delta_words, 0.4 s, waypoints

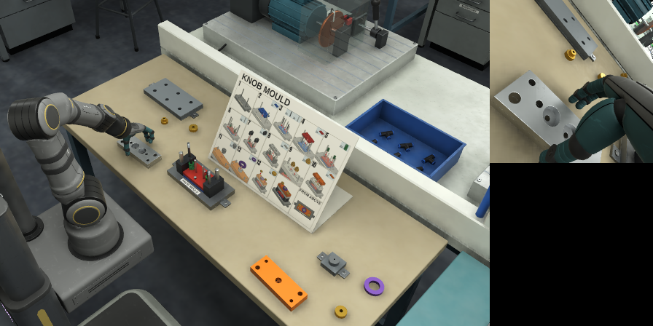R -331 1121 1177, 0 100 0, 67 0 74, 70, tips 13 -2 105, 17 80 105, 3 81 105. Base. Camera 1151, 0 71 70, 100 0 0

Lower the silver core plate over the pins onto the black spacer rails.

R down 14 near 1 tipaway 0 close 13t500507500i500492500m500492500 B500500500
